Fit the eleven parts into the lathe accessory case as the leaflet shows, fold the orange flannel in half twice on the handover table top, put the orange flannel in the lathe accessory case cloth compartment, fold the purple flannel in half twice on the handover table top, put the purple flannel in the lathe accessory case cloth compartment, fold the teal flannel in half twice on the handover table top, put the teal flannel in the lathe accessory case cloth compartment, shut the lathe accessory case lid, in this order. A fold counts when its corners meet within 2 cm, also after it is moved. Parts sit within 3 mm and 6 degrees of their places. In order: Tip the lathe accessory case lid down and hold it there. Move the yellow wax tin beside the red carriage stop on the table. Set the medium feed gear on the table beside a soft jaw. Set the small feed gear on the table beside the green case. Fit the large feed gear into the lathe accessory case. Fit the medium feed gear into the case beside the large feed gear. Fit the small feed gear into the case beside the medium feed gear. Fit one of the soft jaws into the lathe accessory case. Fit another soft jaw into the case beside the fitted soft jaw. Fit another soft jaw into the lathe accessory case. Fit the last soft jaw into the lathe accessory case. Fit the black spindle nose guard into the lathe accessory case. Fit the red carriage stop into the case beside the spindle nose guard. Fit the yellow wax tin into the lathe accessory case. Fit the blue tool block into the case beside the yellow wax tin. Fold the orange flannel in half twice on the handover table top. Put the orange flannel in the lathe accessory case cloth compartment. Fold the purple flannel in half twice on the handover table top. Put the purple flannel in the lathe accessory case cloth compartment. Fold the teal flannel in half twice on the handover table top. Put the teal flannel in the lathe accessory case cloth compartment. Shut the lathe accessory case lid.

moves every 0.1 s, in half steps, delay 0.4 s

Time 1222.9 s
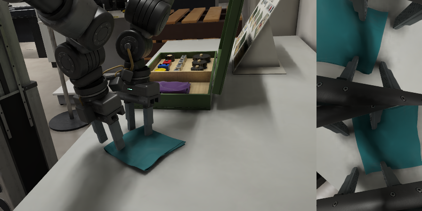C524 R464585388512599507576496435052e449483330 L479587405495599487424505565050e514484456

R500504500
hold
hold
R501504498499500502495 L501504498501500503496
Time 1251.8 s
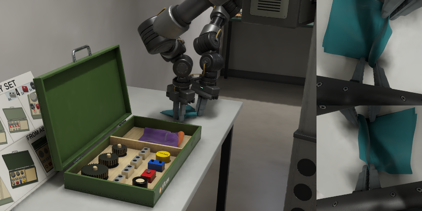C519 R551661686483599498432490573004e577556738 L530661671497600506566506425020e505569616

L498502501502498501500
L498498501501498502497
L498496501
L498494501500500500492
L499492502
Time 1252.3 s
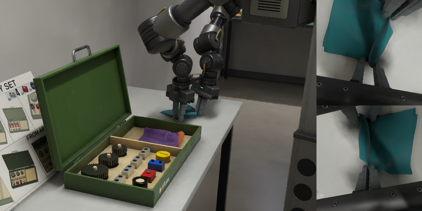C519 R551661686483599498432490573004e577556738 L529661671497600506566506425020e505569617

L498494501500500500497
L499494502
hold
hold
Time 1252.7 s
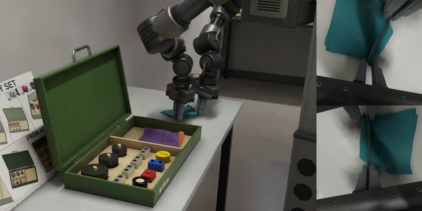C519 R551661686484599498432490573004e577556738 L529660671497600506567507426013e504569616

L498500499
hold
L500500500500500500503
hold
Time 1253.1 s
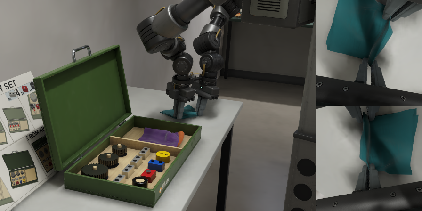C519 R551661686484599498432490573004e577556738 L529659671497600506567507426010e504569616

hold
L499500502500500500497
hold
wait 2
L499502498
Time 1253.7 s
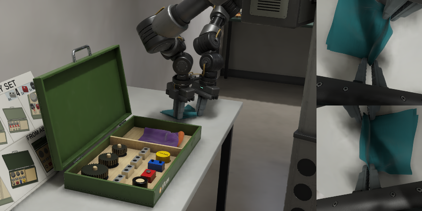C519 R551661686484599498432490573004e577556738 L529659671497600507567507426013e504569616

L497502497e496494501
L495502496
L492500498500500500503
L495502494
L495502496
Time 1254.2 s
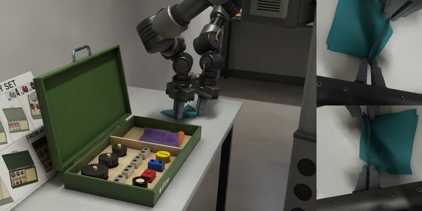C519 R551661686484599498432490573004e577556738 L529659671497600507567507426010e504569616

hold
L498500499500500500497
hold
hold
